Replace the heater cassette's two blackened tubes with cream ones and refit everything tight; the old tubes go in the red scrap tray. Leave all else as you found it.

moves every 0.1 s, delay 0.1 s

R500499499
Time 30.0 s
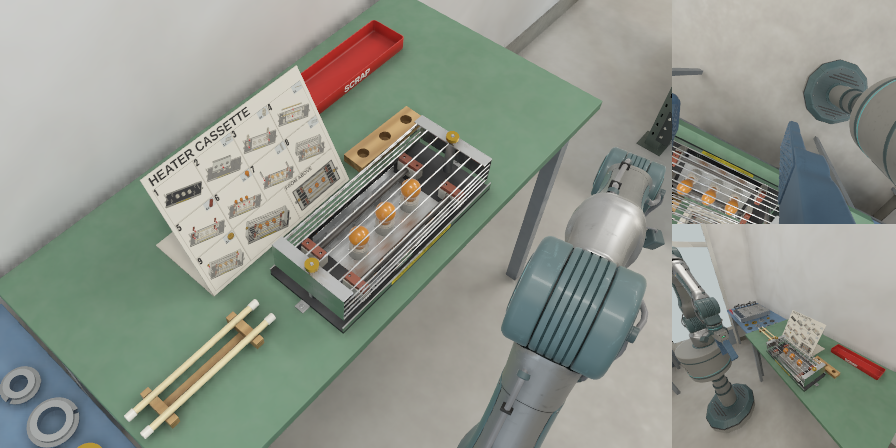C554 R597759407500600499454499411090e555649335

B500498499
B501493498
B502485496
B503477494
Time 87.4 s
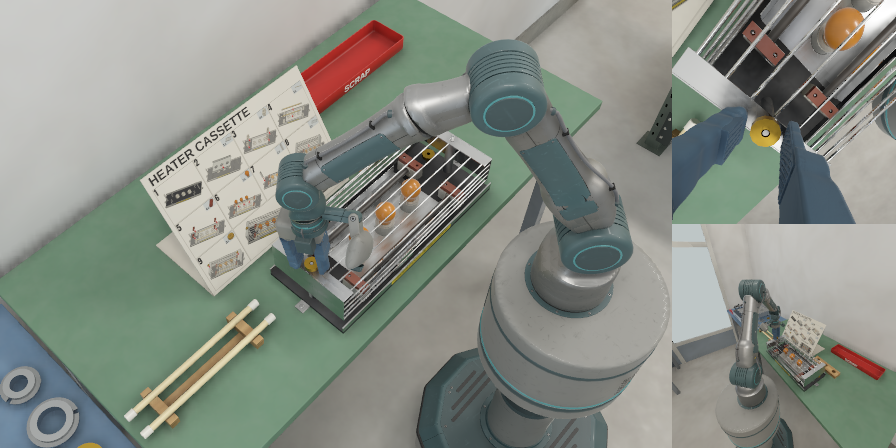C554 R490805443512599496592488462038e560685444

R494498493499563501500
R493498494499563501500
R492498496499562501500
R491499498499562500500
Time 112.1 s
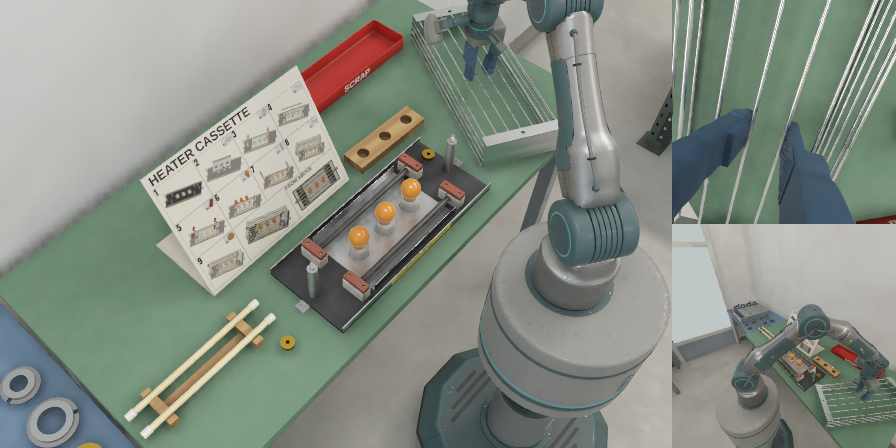C554 R580821592500600500404500471031e597702515

hold
hold
hold
R500499498500500499510
R500499498500500499507
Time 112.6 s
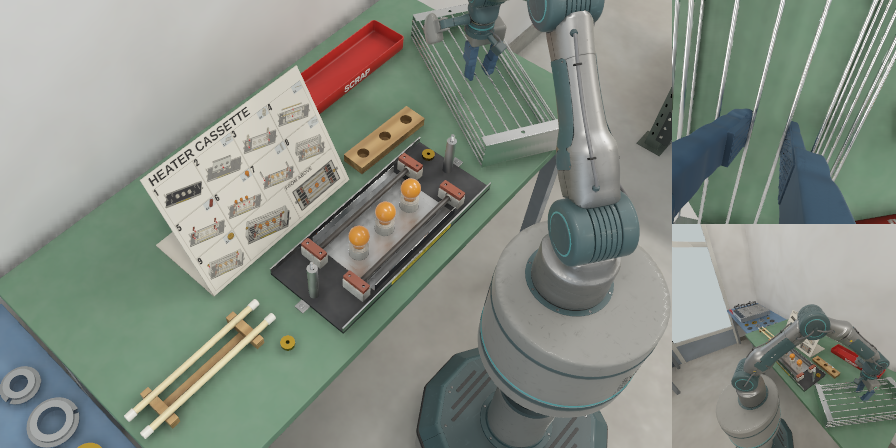C554 R580821592500600500404500471031e597702515

hold
hold
hold
R499498498500500501500
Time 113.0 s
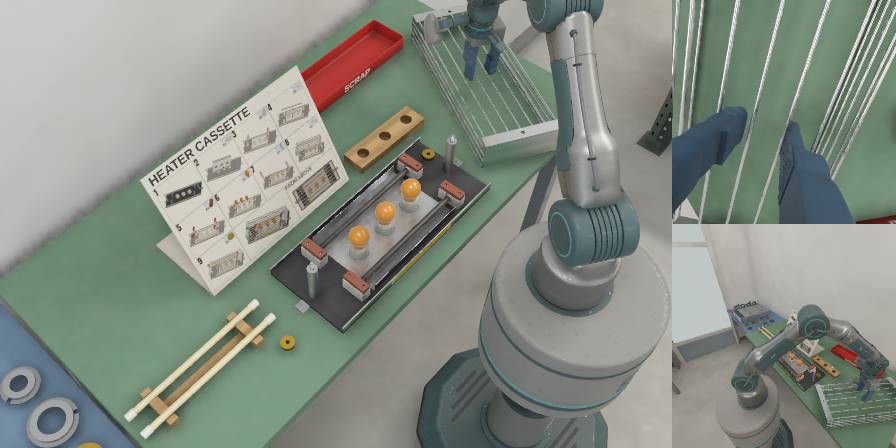C554 R580821592501600500404500471038e597702515

R498493497
R498485497
R498477495500499500500
R495472489500495500500
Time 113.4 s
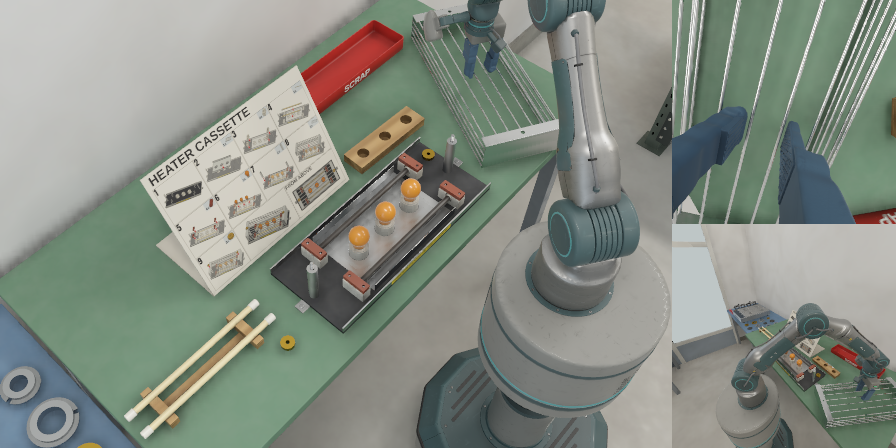C554 R579817591500600500404500471038e597701514

R490472477499489501500
R480482459498481501500
R473493445497475501500
R470499437496472502500
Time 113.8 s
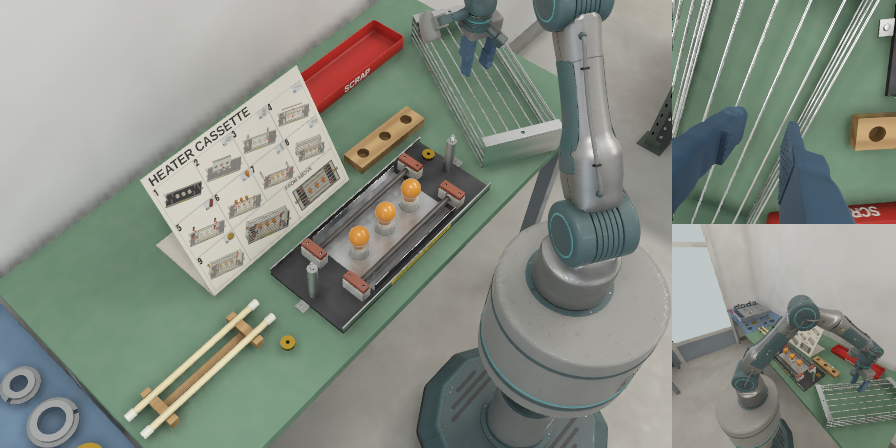C554 R574809580499600498412498453038e597693505

R470499436496471502500
R470498436496471503500
R469499436496471503500
R470501437496471504500
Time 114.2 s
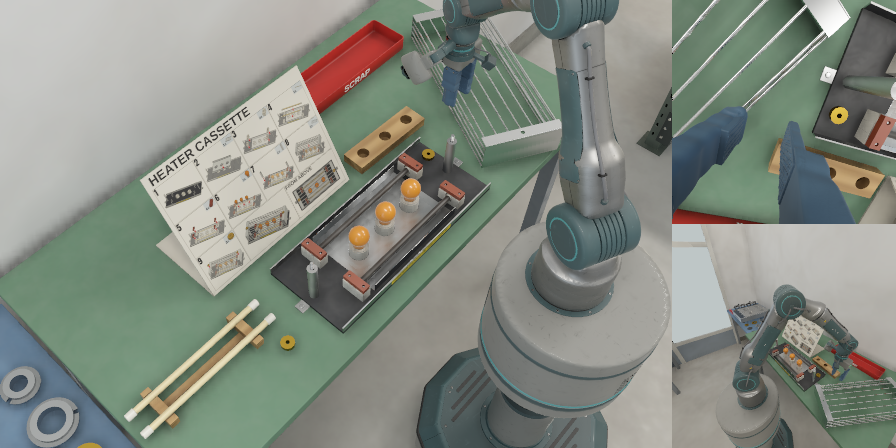C554 R562809555498600493438493422038e593685492

R472508442497474504500
R480523458497481503500
R488536475498489502500
R495535490
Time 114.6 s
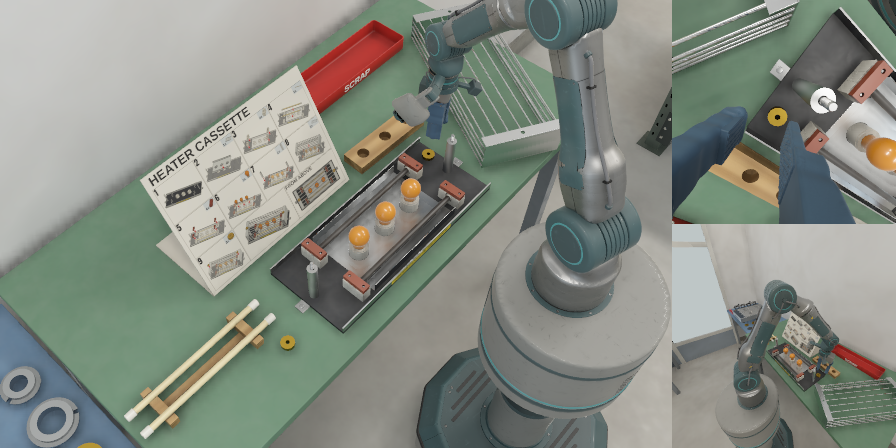C554 R552815535497599489466489407038e589682484

R499524497499499501500
R501510499
hold
hold
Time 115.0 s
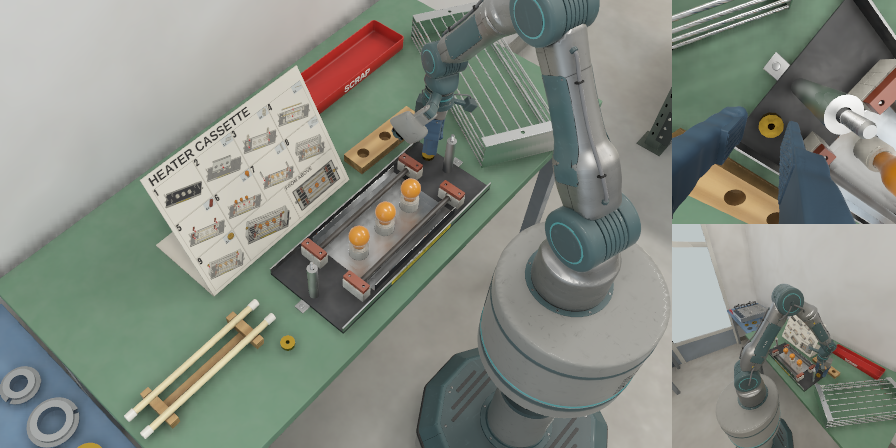C554 R551824533496599488468487406038e585686489

hold
hold
R500499499
R499499498
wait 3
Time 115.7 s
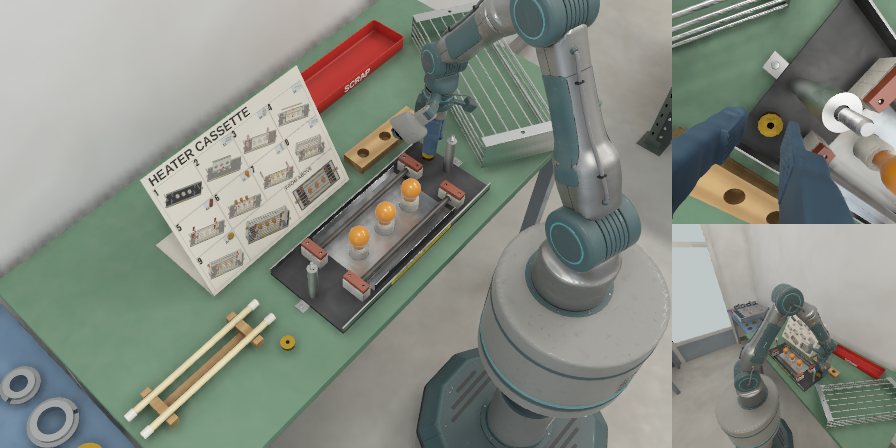C554 R551824533496599488468487406038e585686489

R499503497501498500500
R498508495501496500500
R497514495500496500500
R498517497500497500500
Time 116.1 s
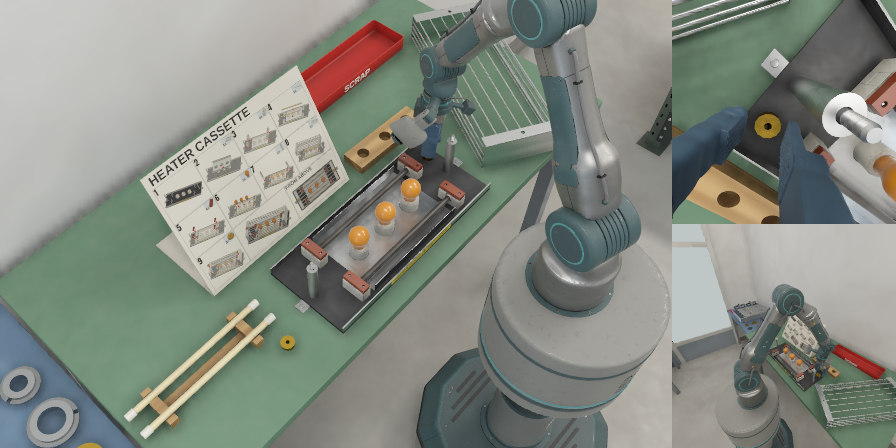C554 R550826532497599488471488405038e584687490

R499515500
R501509501
R501503501
R501500500
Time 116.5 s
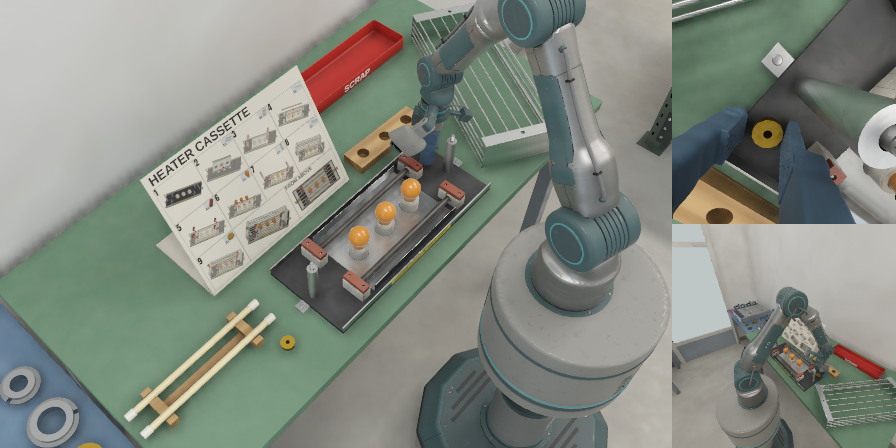C554 R550832532497599488473488405038e582690493

hold
R500499499500500500481
hold
hold
hold
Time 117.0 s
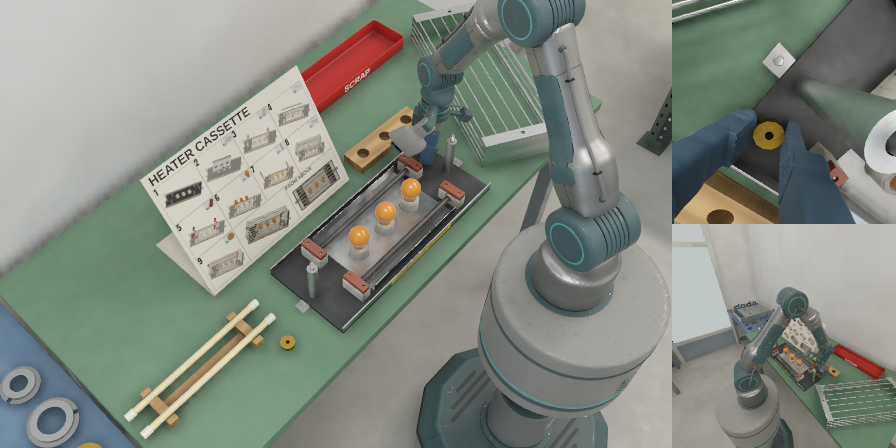C554 R550832533497599488473488405029e581690494

hold
hold
R501490499
R500481500
R496471504500502500500
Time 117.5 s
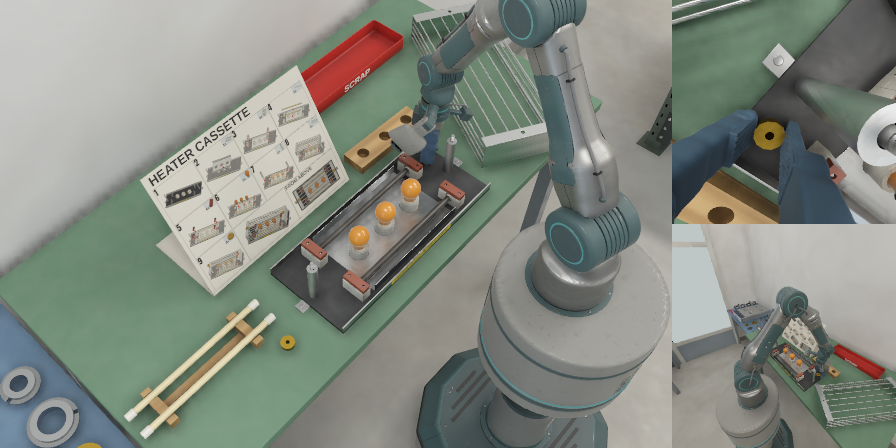C554 R550830533497599488473488405028e582689493

R490469510500504500500
R477477524500509500500
R465489537500514500500
R458496545500517500500
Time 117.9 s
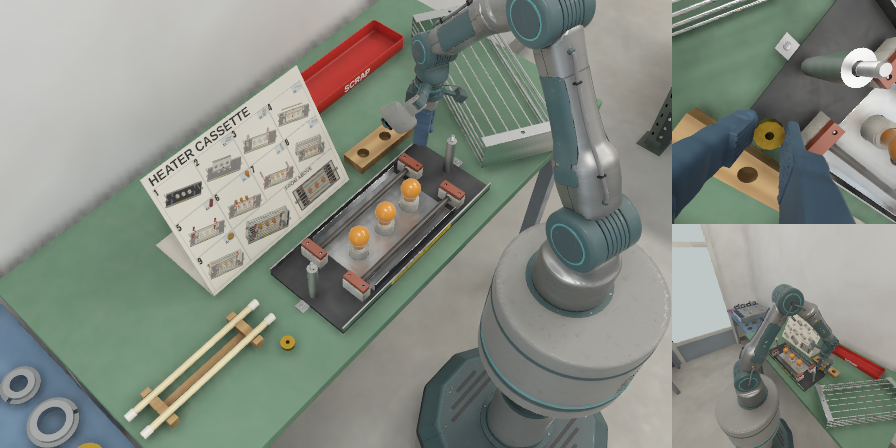C554 R544820539496599488464488407028e583687490

R457497547501518501500
R458496546501518501500
R459499544501517501500
R466512536501514501500
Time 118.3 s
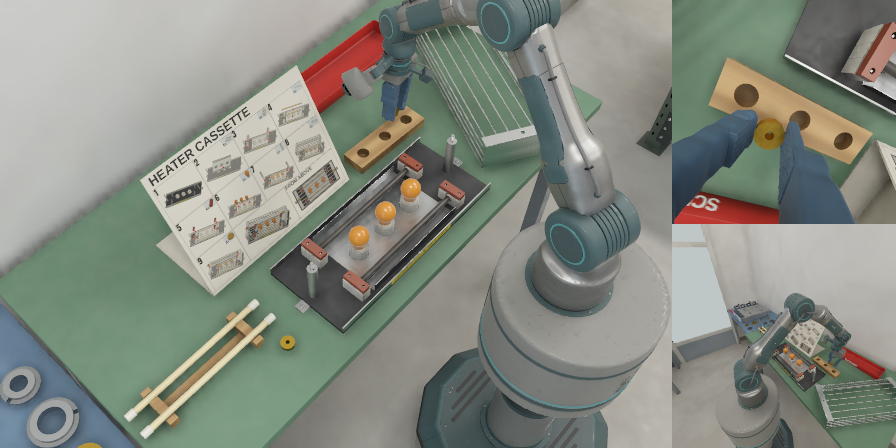C554 R526819559494599489442488419028e575697500

R476526525501510501500
R489531512501506501500
R497526504
R501518499
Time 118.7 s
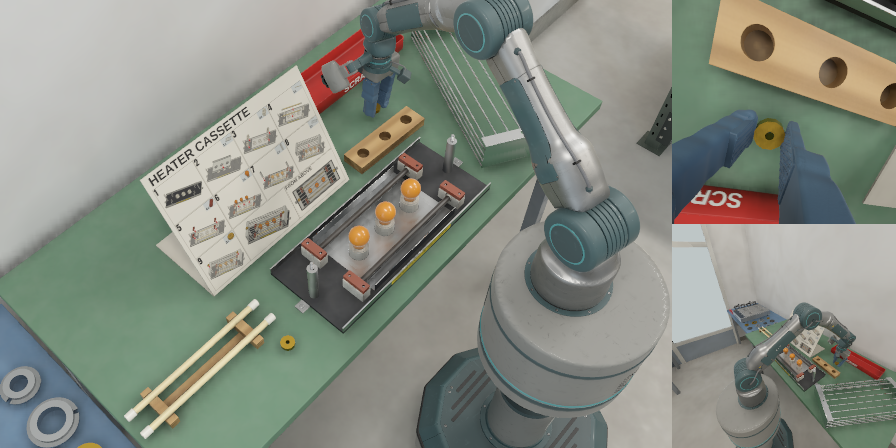C554 R517830568492599490433488427028e567711510

R501512498
R500506498
R500502499
hold
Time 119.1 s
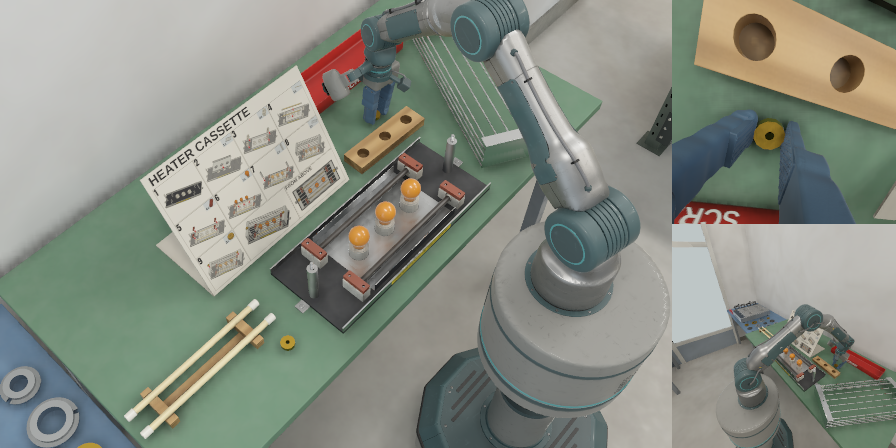C554 R518834568492599491433488427028e567713511

hold
R500498499500500500510
R500498499500500500507
hold
R501499499
hold
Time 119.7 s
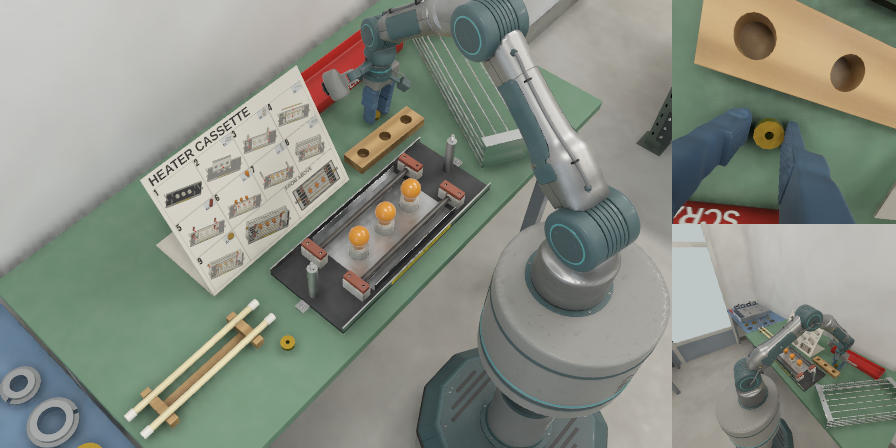C554 R518834568492599491433488427035e567713511

R500497498
R498493497
R498485497
R500477498
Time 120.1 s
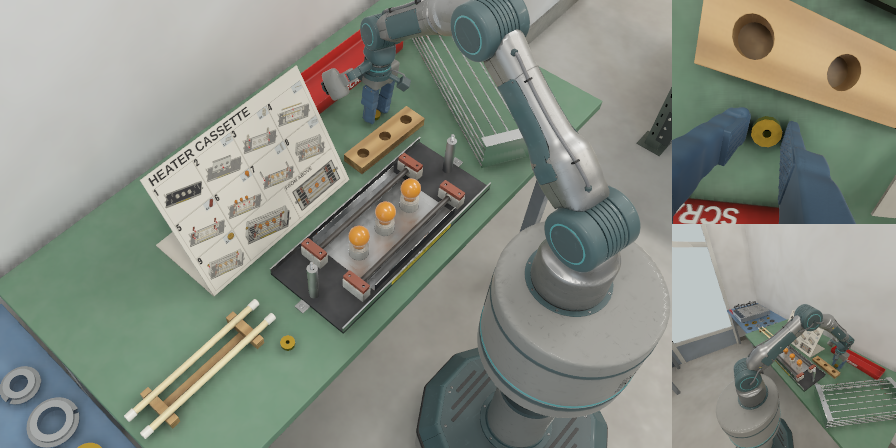C554 R517832568492599491433488427035e567712510

R502463497500501500500
R504453493500504500505
R513451479501515499500
R524459464501527498507
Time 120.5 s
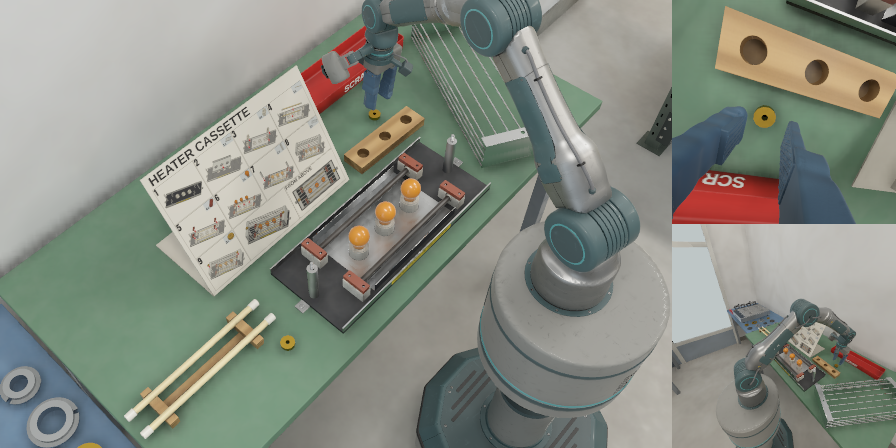C554 R518817566491599491430488430040e570705506

R532468453500535498500
R534474449500539498505
R535478447500541498500
R535478447500541499506
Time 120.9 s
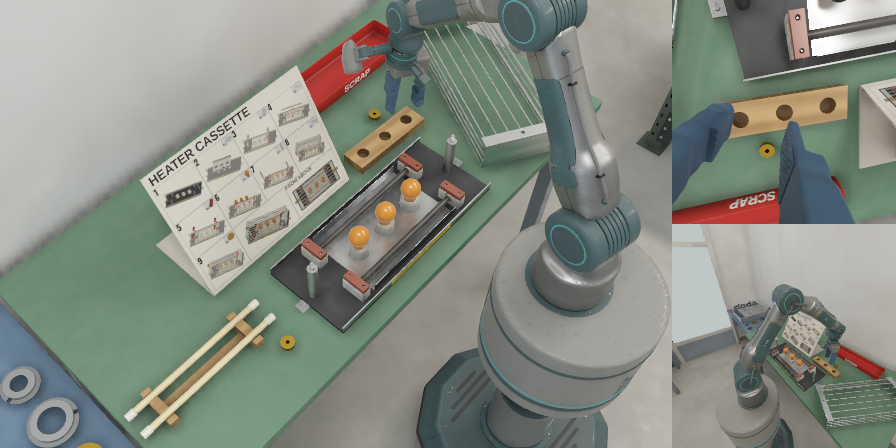C554 R531805548491600497404491473050e581687489

R536478447500541499500
R536478447500541500505
R536478447500541501500
R535482449500540501500
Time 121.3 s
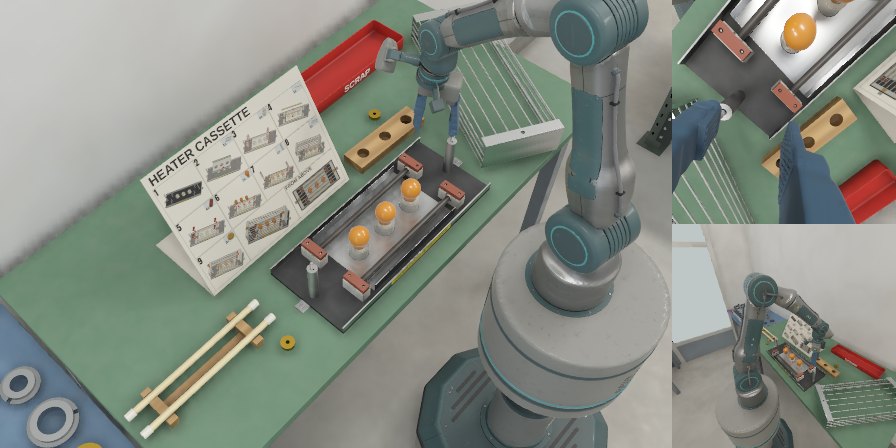C554 R545796526491599504405490530061e595675467

R529504457500533501500
R520529469499524501500
R510547484499513500500
R504549494499504499503
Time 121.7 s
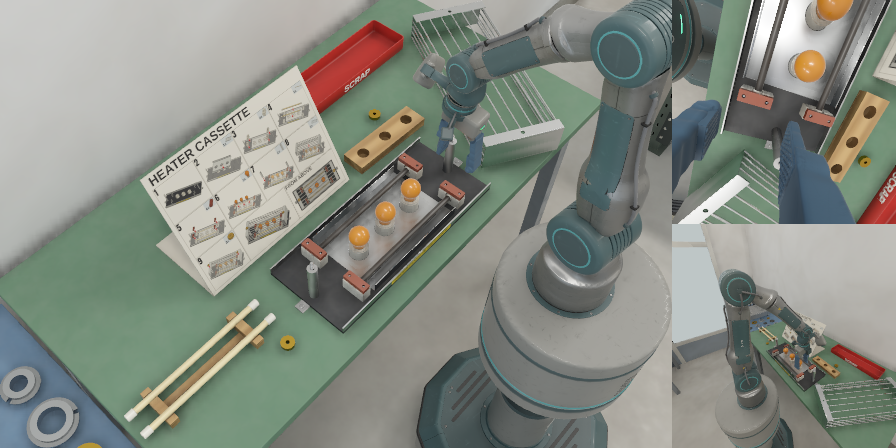C554 R556801511491599508426488566061e605671452

R501539499
R501526499500500500500
R501511499
R501503498
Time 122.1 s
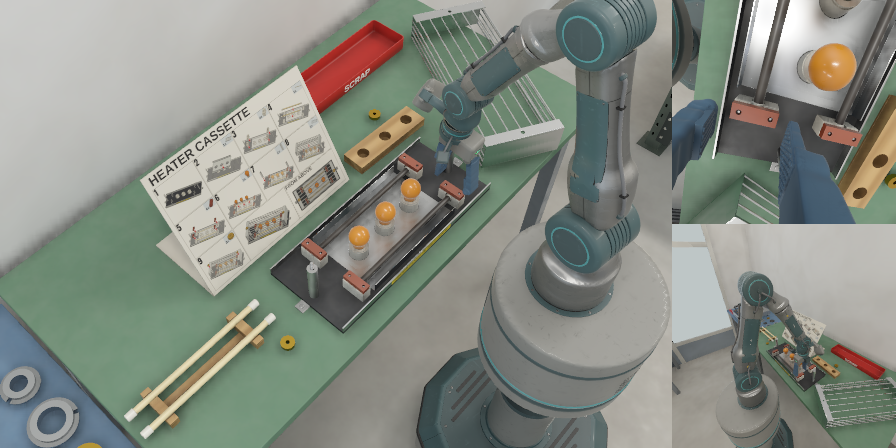C554 R556816511492599508427489567064e596674463

hold
hold
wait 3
R501504499500499500500
R501510499
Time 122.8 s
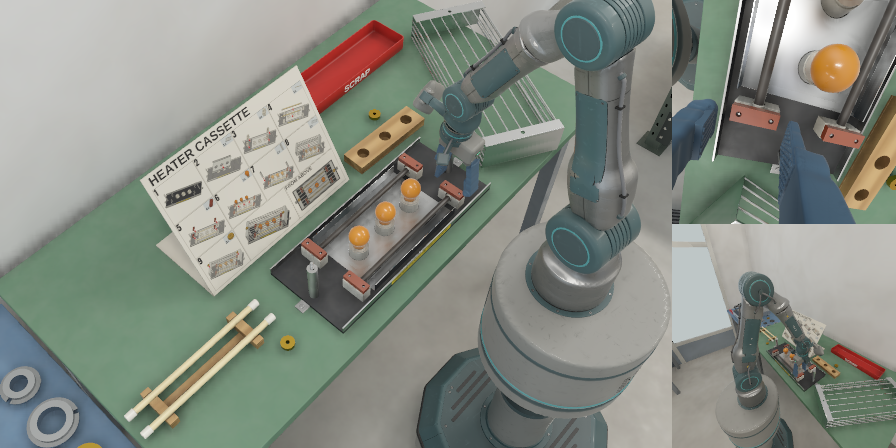C554 R556816510492599508427489567064e596674464

R501515499
R500516499
R501514498
R503509497
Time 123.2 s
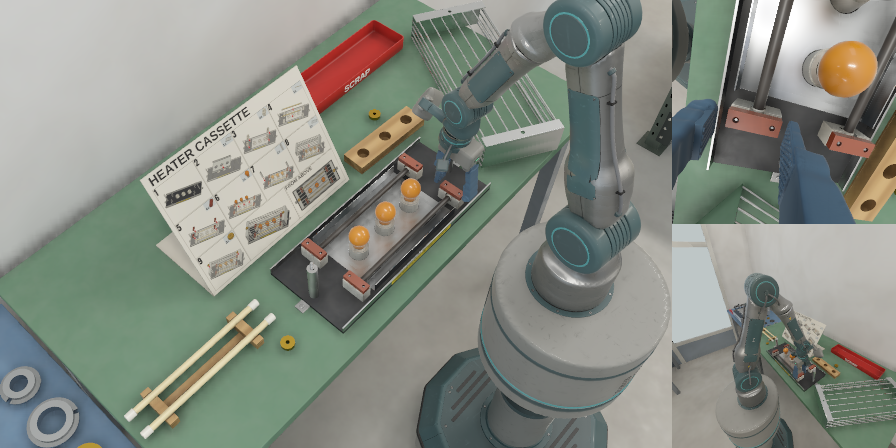C554 R556822510492599507426489567064e592676468

R503504498
hold
hold
R501499499500500500483
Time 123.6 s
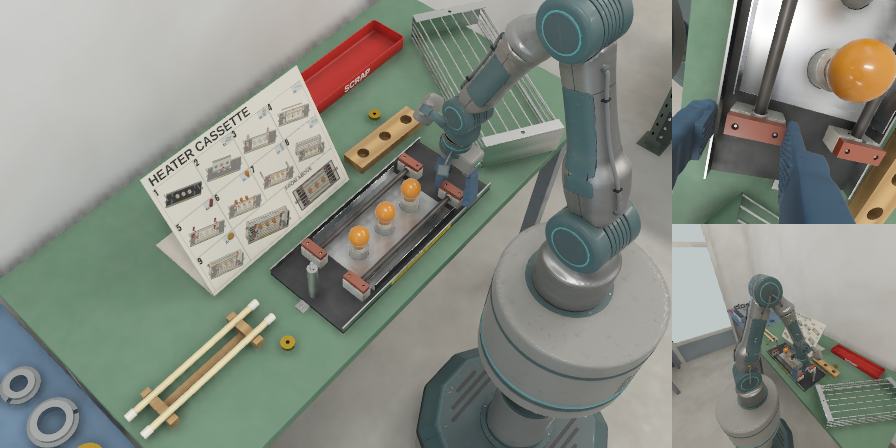C554 R556825510492599508426489567064e591677470

hold
hold
hold
hold
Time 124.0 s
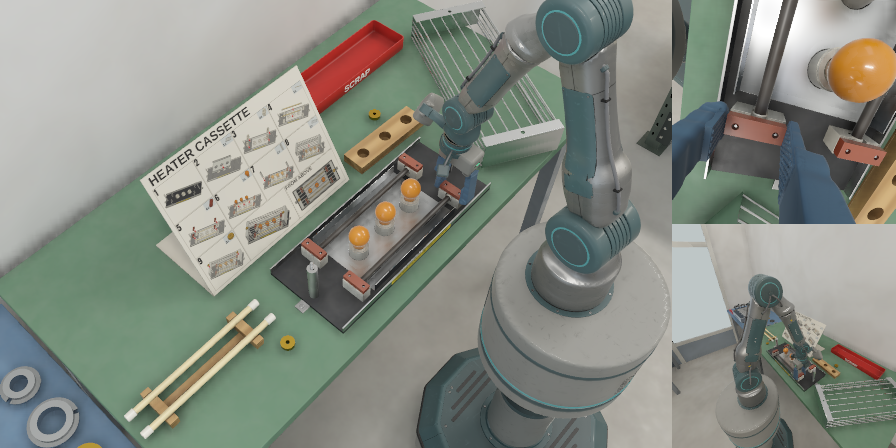C554 R557825510492599508426489567055e591677470

hold
R500493499
R500488499500500500490
R501483499
R501480499
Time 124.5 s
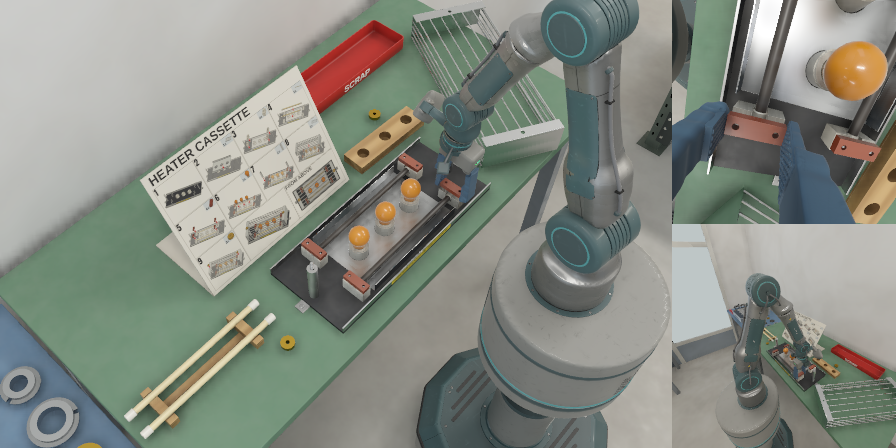C554 R556822510492599508426489567055e592676468

R500470499
R500459499
R500446500
R500440504
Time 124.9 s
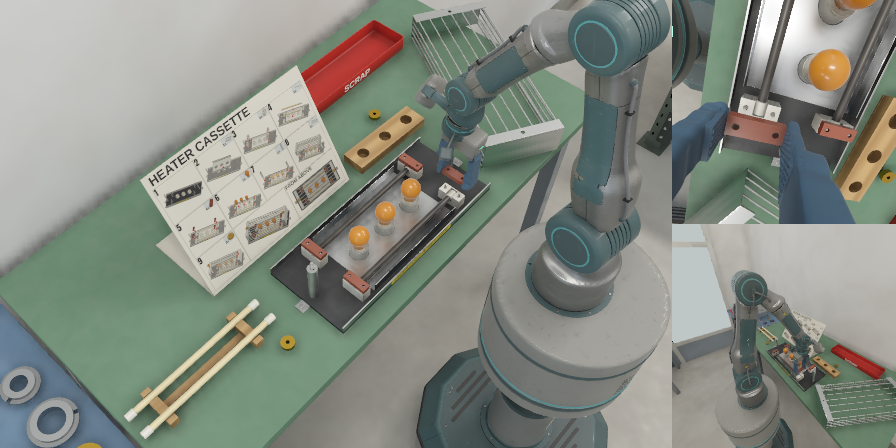C554 R556809510492599508426489567055e600672459

R497451521
R494471541
R491495558
R490509564
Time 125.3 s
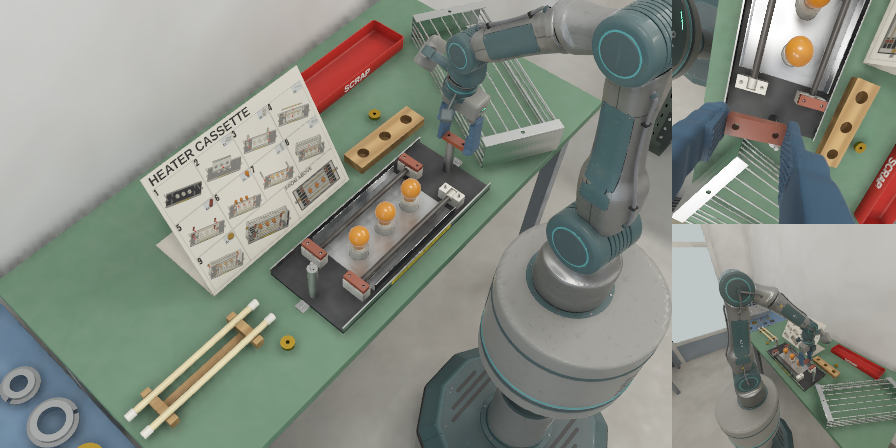C554 R555792521491599507426489567055e606671453

R491515565
R491515565
R491515565
R491516565
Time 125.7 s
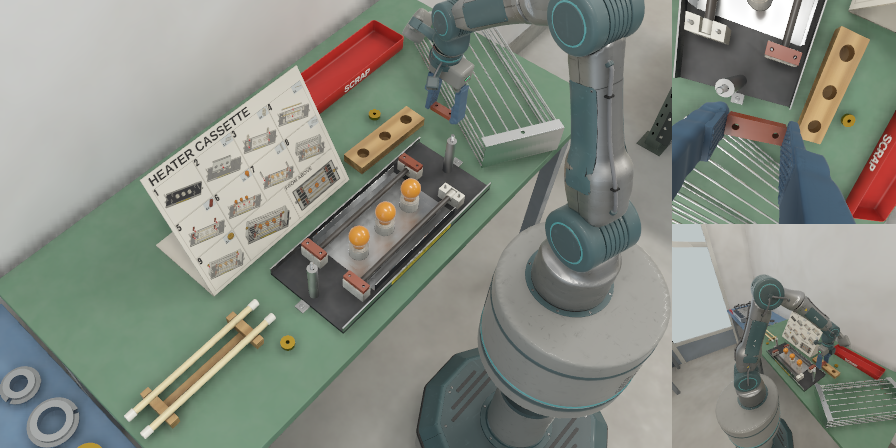C554 R551798547492599506426490567055e595677473

R491516565
R490517564
R491523560
R491531552
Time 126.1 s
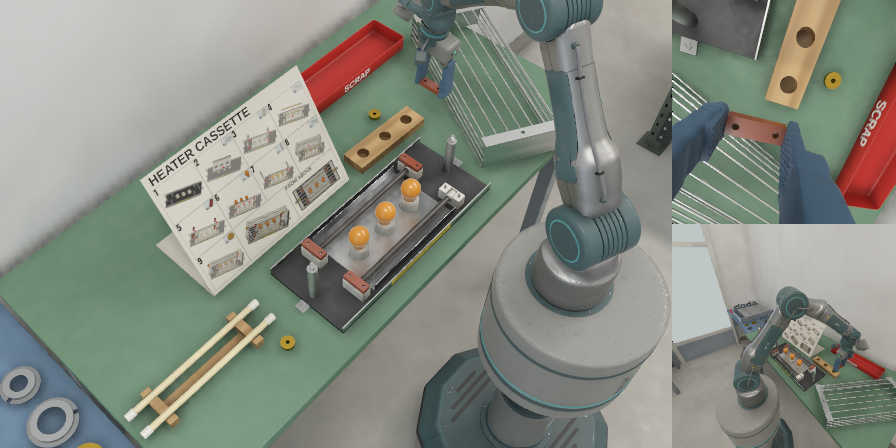C554 R547805573492599506426490567055e588688494

R495545534
R497553515
R499550502
R500538498
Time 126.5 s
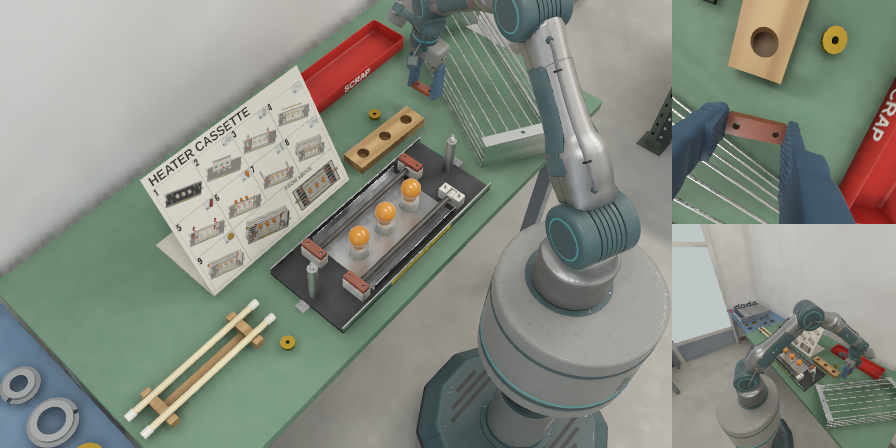C554 R545824586492599507426489567055e583702510

R500526498
R500516499
R500507499
R500501498
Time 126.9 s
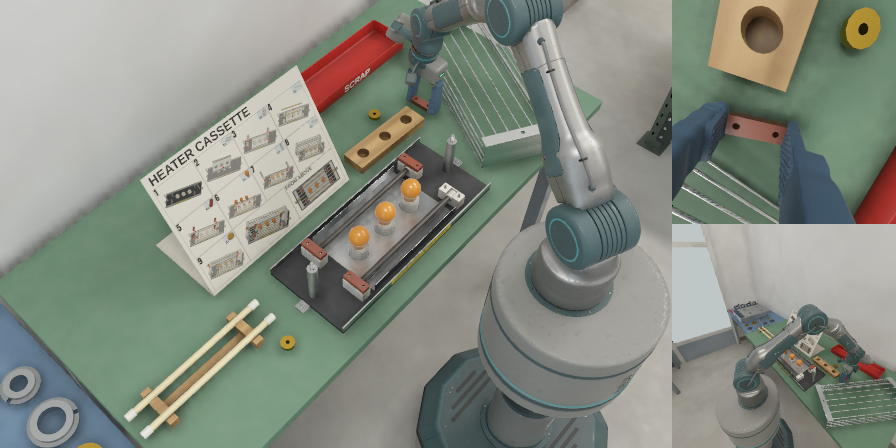C554 R545834586492599507426489567055e581708514

R500500498
hold
hold
R500500498500501500510
R500500498500501500509
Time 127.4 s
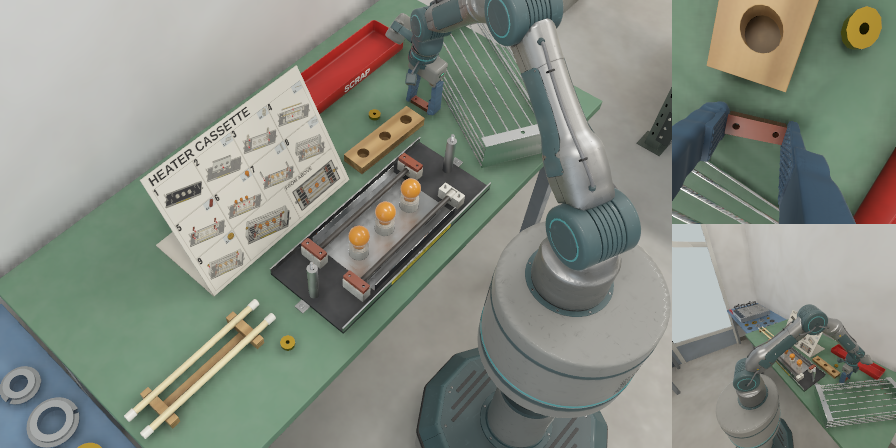C554 R545834586491599508426489567055e581708514

R500500498500500500500
hold
R500497499
R499494501
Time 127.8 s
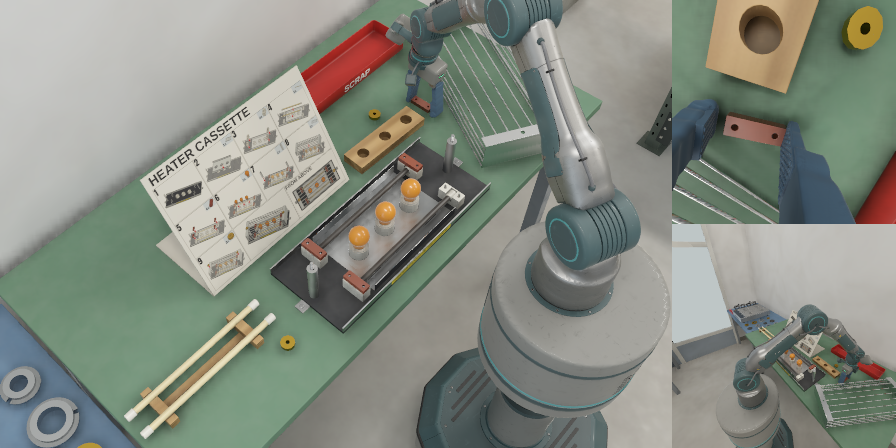C554 R545834586491599508427489567064e581708514

R498490501
R499484500
R498476493
R497468482
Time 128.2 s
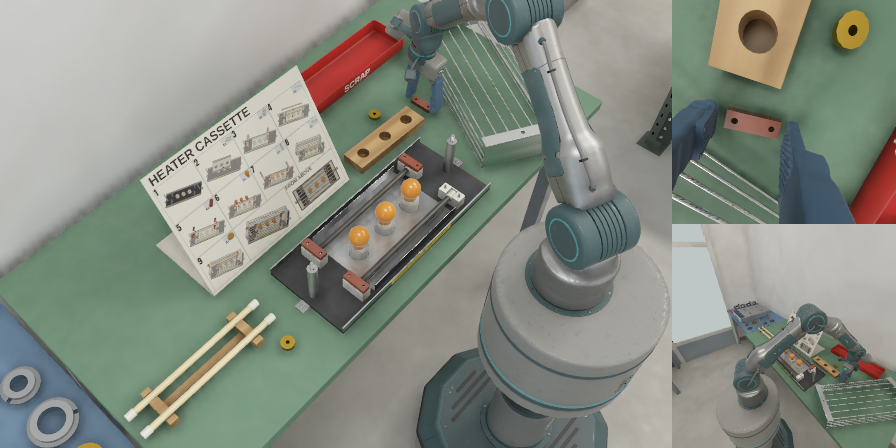C554 R544828586491599508427489567064e581705512

R494470466
R491479452
R489489442
R489493439
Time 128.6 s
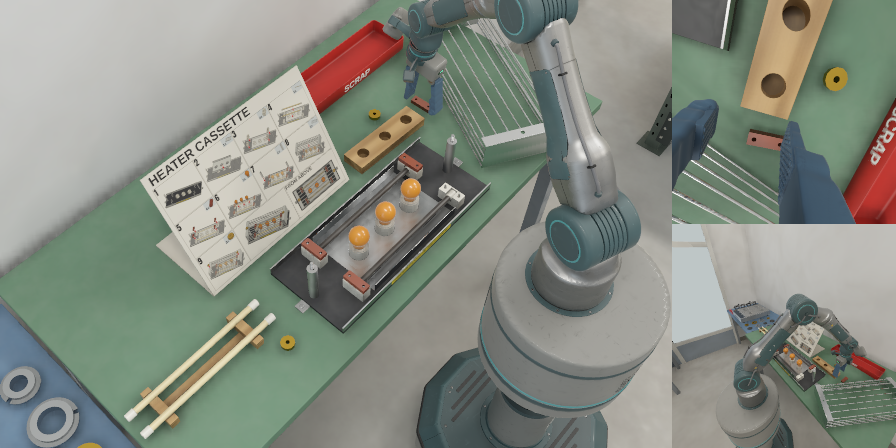C554 R541820571491599508427488567064e582696503

R489494438
R489494438
R489494442
R491494448
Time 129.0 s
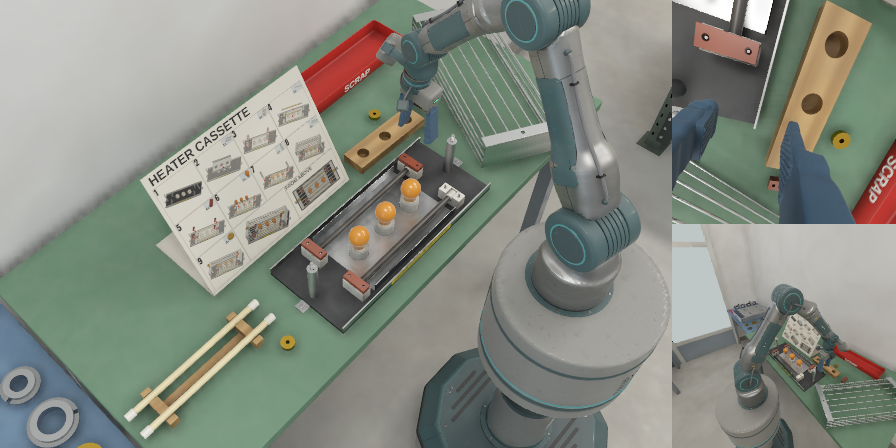C554 R536818544492599509427488567064e582685485

R493495458
R495496470
R497498483
R499499493
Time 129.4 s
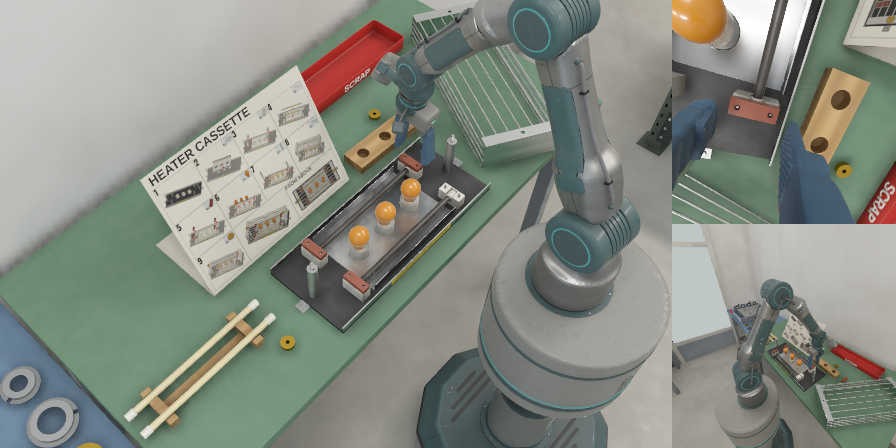C554 R534816532492599509427488567064e582682479

R500499498
hold
hold
R500504499
R500510499
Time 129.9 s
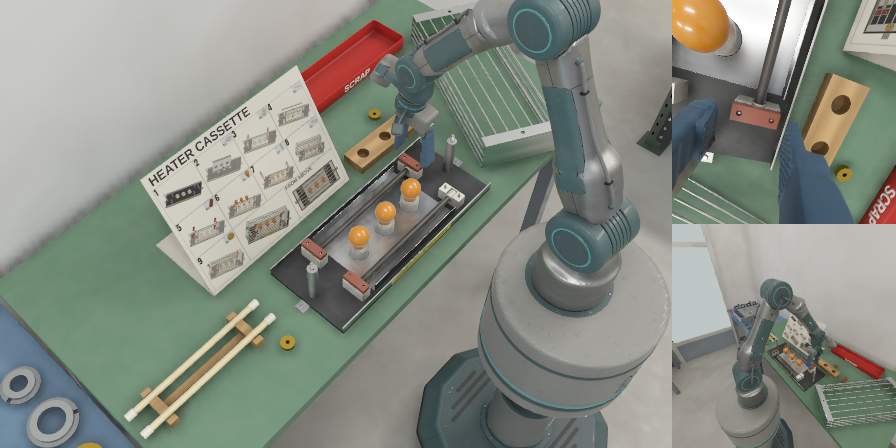C554 R534816531492599508427489567064e582682478

R500515499500499500500
R501516499
R502513498
R503509497
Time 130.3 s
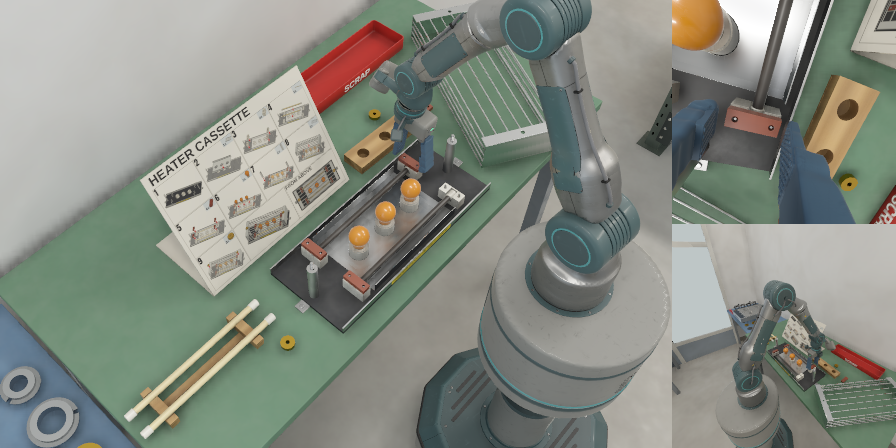C554 R534822531492599508426489566064e579684481

R502504497
hold
hold
R501499499500500500484
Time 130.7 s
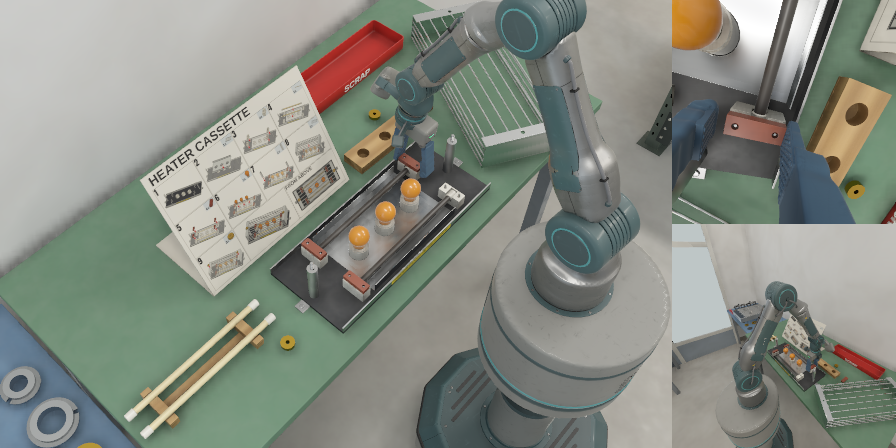C554 R534825530492599508426489566064e578685482

hold
hold
hold
hold
hold
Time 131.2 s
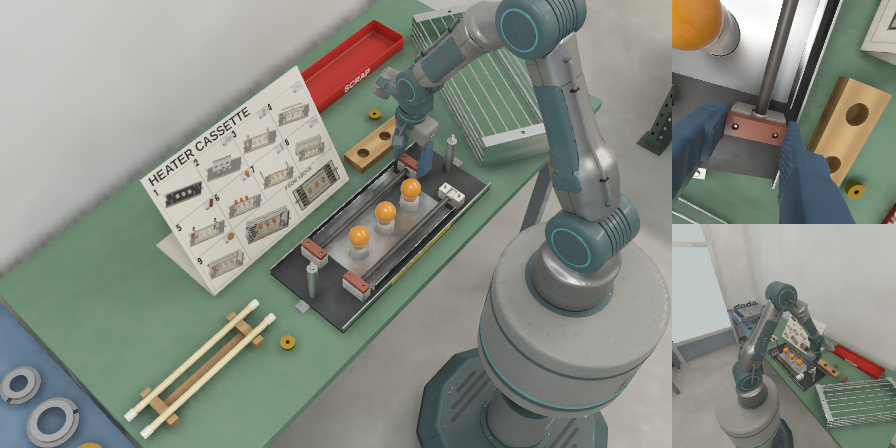C554 R534825530492599508426489566055e578685482

R500494499
R500489499500500500490
R501483499
R500483501500499500500
R498483508500493499500
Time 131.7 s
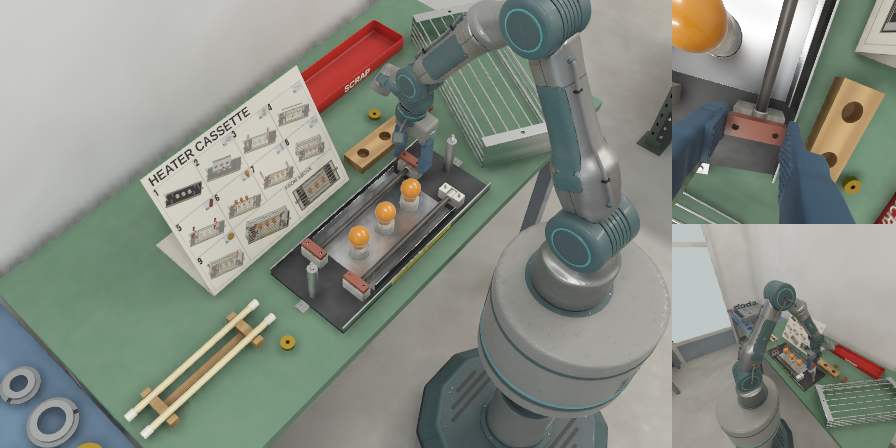C554 R534821530492599508426489566055e580683480

R494485517500485499500
R489492530499475498500
R485501541499466498500
R483506548499460498500
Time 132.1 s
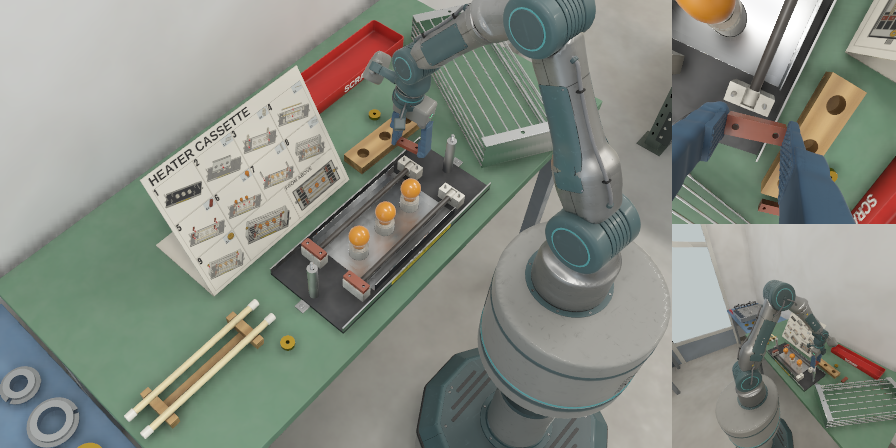C554 R532816537492600505414490551055e580684482

R482506549500458500500
R482505549500457501500
R482506549500457501500
R482506550500458501500
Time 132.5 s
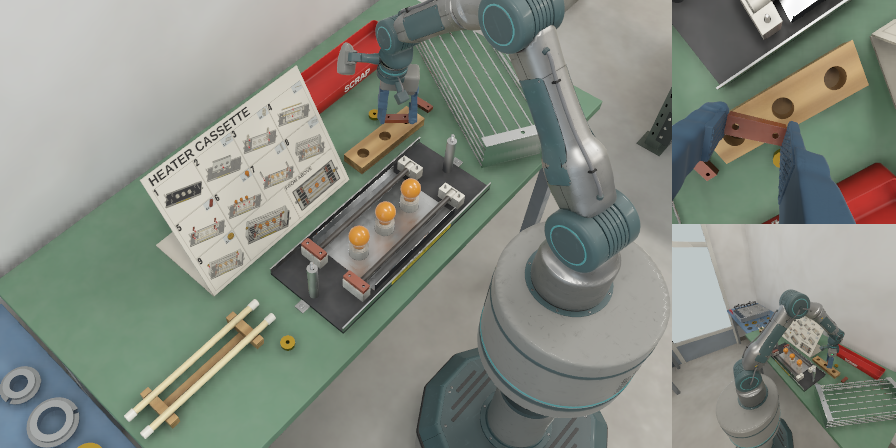C554 R523819559492600498401492487055e572699501

R483507549500458502500
R485512544500462502500
R487518536500468502500
R491523522500480502500
